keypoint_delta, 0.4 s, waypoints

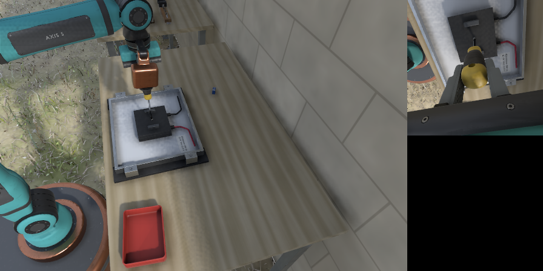R -172 521 685, 0 100 0, 95 0 32, 31. Camera 734, 2 75 66, 100 -3 0

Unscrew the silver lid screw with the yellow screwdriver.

R501503502538500474460500525
